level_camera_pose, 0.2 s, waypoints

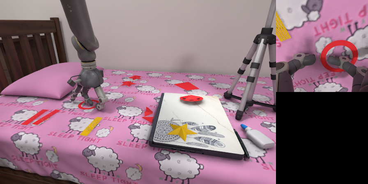R -204 343 660, 0 100 0, -78 0 63, 28, tips 0 -27 157, 30 125 157, 0 24 160, -30 125 157. Camera 930, -1 39 92, 100 2 0
R449586415500600500422500563028t500500500i500500500m500500500r500500500

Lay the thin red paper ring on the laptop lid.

R449587415500600500422500563026t500499500i500499500m500499500r500499500
